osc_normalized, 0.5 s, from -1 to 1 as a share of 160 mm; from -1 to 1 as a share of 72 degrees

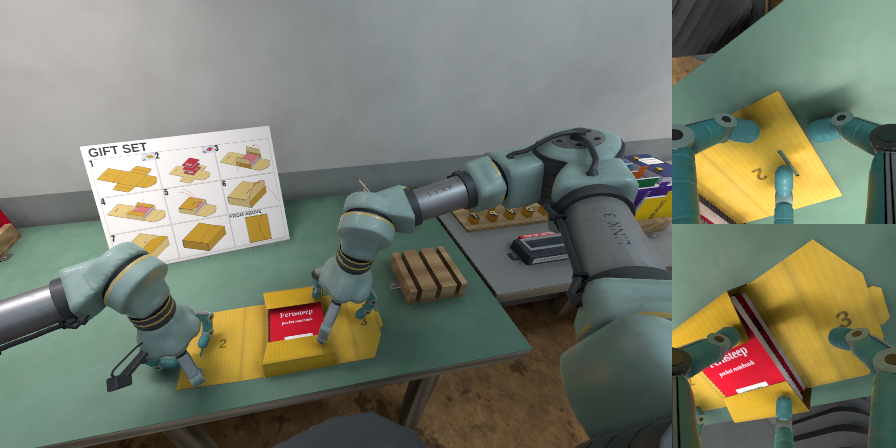R 430 -173 47, 10 19 -98, -95 -27 -15, 93, tips 0 -55 147, 47 28 146, -47 27 147. L 465 94 7, -1 -7 -100, 23 97 -7, 48, tips 0 32 133, 28 -16 133, -28 -16 132. Base. Camera 105 -35 552, 72 -31 -62, -40 -92 0

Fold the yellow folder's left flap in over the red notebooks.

[0.000, 0.000, 0.000, 0.000, 0.000, 0.000, -0.32, 0.000, -0.002, -0.007, 0.000, 0.000, 0.000, 0.000, 0.000, 0.000, 0.000, -0.015, -0.037, 0.001, 0.002, 0.000, 0.32, 0.000, 0.000, 0.000, 0.000, 0.000, 0.000, 0.000, 0.000, 0.000, 0.000, 0.000, 0.000]
